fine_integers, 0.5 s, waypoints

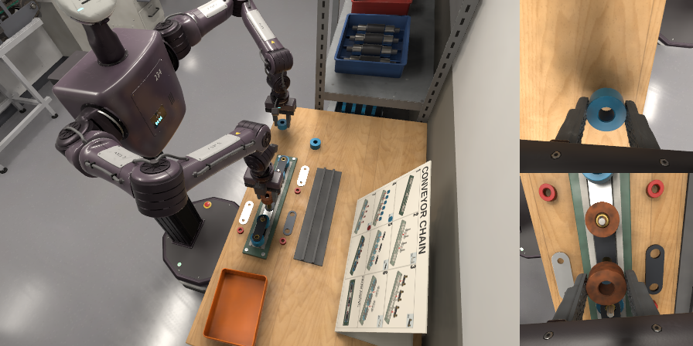R 449 -65 90, 0 0 -100, 100 1 0, 41. L 392 307 42, 0 0 -100, -100 -1 0, 40. Base. Camera 692 -545 944, -28 53 -80, 94 31 -12
44925,-6544,8989,22102,22294,-19,4136,39237,30657,4180,-22273,22105,-44,3999,0,0,0

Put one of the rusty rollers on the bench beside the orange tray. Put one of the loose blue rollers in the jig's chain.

53268,-21307,7110,22113,22295,52,3161,41964,12494,8601,-22277,22115,-30,3024,8,19,3
